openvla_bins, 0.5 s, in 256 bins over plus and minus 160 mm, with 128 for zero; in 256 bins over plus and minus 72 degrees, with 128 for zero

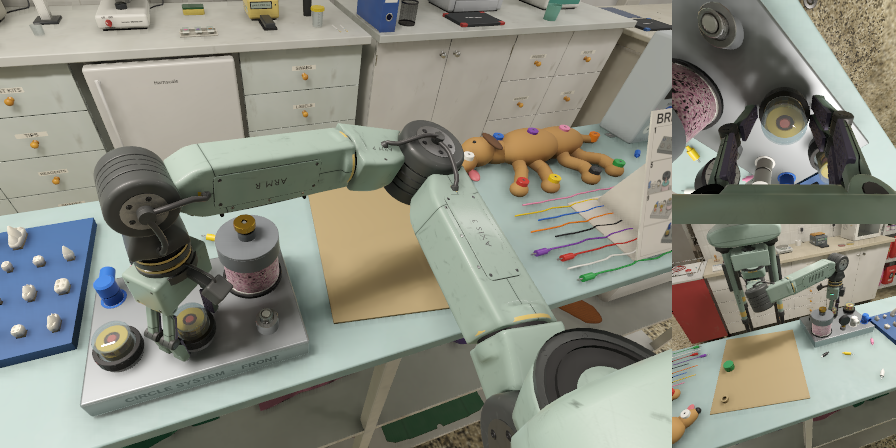R -208 145 533, -5 72 69, -41 62 -67, 68. Base. Camera 558, 5 -72 -69

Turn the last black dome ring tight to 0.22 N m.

128 127 128 128 125 125 101 128 128 128
